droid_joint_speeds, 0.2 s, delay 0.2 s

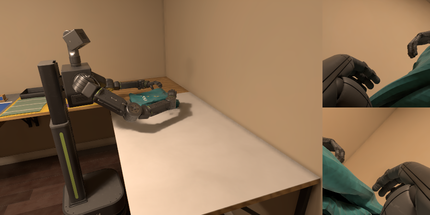R joints 49 25 -44 60 137 -42 -90, 671 -67 95, 39 70 -59, 29 52 81, 49, tips 13 8 104, 18 70 105, 3 70 105, -11 70 103, -24 71 92. L joints 46 33 -36 59 138 -51 -91, 664 168 95, 42 -69 -59, -31 50 -81, 49, tips 13 -9 105, 17 -70 105, 3 -70 105, -10 -70 102, -23 -72 92. Torso joints 674. Base. Camera 48 -1414 601, 35 86 -37, 92 -39 -5

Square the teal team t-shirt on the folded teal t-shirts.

[0.00, 0.00, 0.00, 0.00, 0.00, 0.00, 0.00, 0.59, 0.000, 0.012, 0.000, 0.000, -0.018, 0.000, 0.000, -0.020, 0.000, 0.000, -0.023, 0.000, 0.000, -0.026, 0.000, 0.00, 0.00, 0.00, 0.00, 0.00, 0.00, 0.00, 0.59, 0.000, -0.013, 0.000, 0.000, 0.020, 0.000, 0.000, 0.020, 0.000, 0.000, 0.020, 0.000, 0.000, 0.023, 0.000, 0.000, 0.000, 0.000, 0.00]
